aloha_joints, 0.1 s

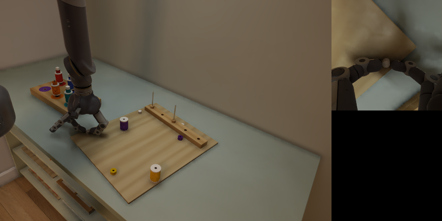R joints -6 54 3 122 -30 6 -78, 462 62 15, 0 0 -100, -37 93 0, 17, tips 0 -21 157, 30 125 157, 0 19 160, -30 121 160. Torso joints 897. Base. Camera -55 -521 606, 76 37 -53, 49 -87 8
[-0.101, 0.936, 0.055, 2.123, -0.519, 0.110, -1.359, 0.11, 0.000, -0.021, 0.157, 0.030, 0.125, 0.157, 0.000, 0.019, 0.160, -0.030, 0.121, 0.160, 0.897, 0.000, 0.000, 0.000]

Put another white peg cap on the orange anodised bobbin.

[-0.105, 0.943, 0.050, 2.119, -0.517, 0.103, -1.355, 0.06, 0.000, -0.019, 0.157, 0.030, 0.124, 0.157, 0.000, 0.014, 0.160, -0.030, 0.125, 0.157, 0.897, 0.000, 0.000, 0.000]
